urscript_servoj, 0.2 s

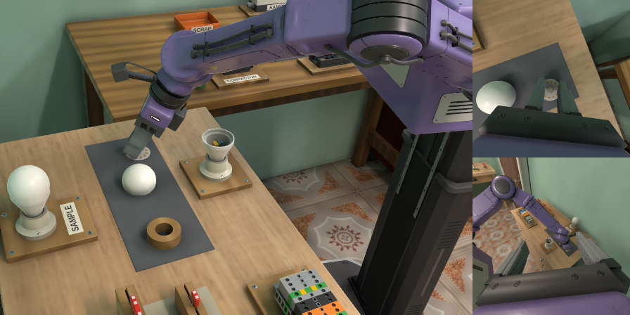R joints 118 62 119 123 97 75 -20, 365 -68 431, 43 76 -48, 90 -36 24, 94. L joints 120 14 44 89 91 44 37, 613 45 22, 42 -16 -89, -35 -94 0, 27. Torso joints 781. Camera 682 852 626, -25 -75 -61, -97 25 9
servoj([2.0516, 1.0754, 2.0772, 2.1471, 1.6927, 1.3159, -0.3410]) # right
rq_move(0) # right
servoj([2.0928, 0.2456, 0.7754, 1.5570, 1.5840, 0.7595, 0.6480]) # left
rq_move(183) # left
set_torso([0.781])

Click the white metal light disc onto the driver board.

servoj([2.0890, 0.2443, 0.7733, 1.5565, 1.5799, 0.7548, 0.6538]) # left
